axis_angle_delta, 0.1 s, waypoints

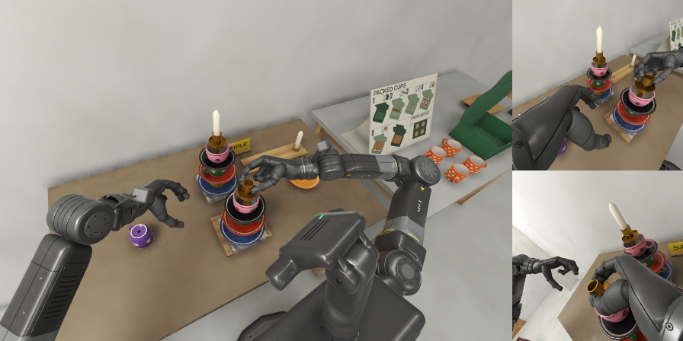R 461 -49 260, -14 96 -26, 99 15 0, 24, tips 14 30 123, 24 69 126, 7 69 126, -10 42 57, -22 41 51. L 490 133 251, -29 -50 -82, -87 50 0, 60, tips 15 -9 124, 24 -84 126, 7 -84 125, -10 -41 66, -21 -39 59. Base. Camera 158 210 786, 48 -43 -76, -57 -81 10

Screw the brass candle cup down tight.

right position: 0.1 0.0 0.0; rotation: -0.07 0.04 -1.00 1.3; gripper: 0.9; thumb: 0.1 0.2 0.0; index: -0.1 -0.2 -0.1; middle: 0.1 -0.2 -0.1; ring: 0.1 -0.1 0.0; little: 0.0 0.0 0.0
left position: 0.0 0.0 0.0; rotation: 0.82 -0.50 0.27 0.1; thumb: 0.0 0.0 0.0; index: 0.0 0.1 0.0; ring: 0.0 0.0 0.0; little: 0.1 0.1 -0.1
base: 0.0 0.0 0.0
